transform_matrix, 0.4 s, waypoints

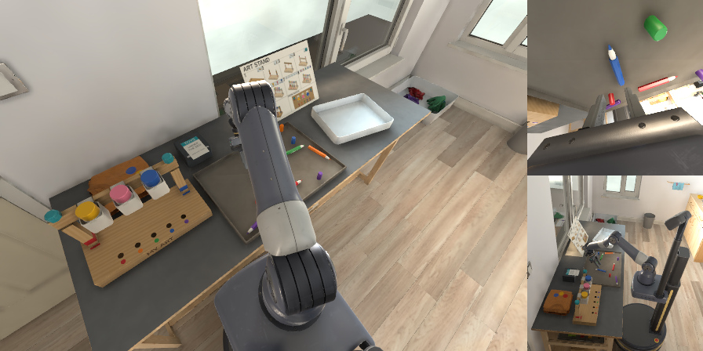R 523 -142 87, -57 6 -82, -10 -100 0, 36. Base. Camera 5 114 784, 51 -31 -80, -52 -86 0
matrix: 0.816 -0.098 -0.570 0.523 -0.080 -0.995 0.056 -0.142 -0.572 0.000 -0.820 0.087; gripper: 0.036
base: 0.000 0.000 0.000

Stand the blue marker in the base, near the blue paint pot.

matrix: 0.817 -0.096 -0.569 0.524 -0.079 -0.995 0.055 -0.158 -0.572 0.000 -0.820 0.058
